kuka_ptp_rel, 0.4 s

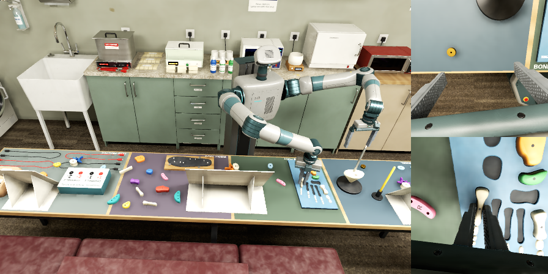R joints 103 9 -114 89 -76 68 110, 611 19 27, 0 0 -100, 58 82 0, 15. L joints 125 59 -122 105 106 -84 26, 564 400 166, 0 0 -100, -24 -97 0, 128. Torso joints 587. Base. Camera 1439 -879 1178, -74 28 -61, 34 94 2

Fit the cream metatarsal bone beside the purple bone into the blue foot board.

R: PTP_REL {A1 1.73, A2 0.35, A3 1.16, A4 0.32, A5 1.49, A6 1.59, A7 -0.31}
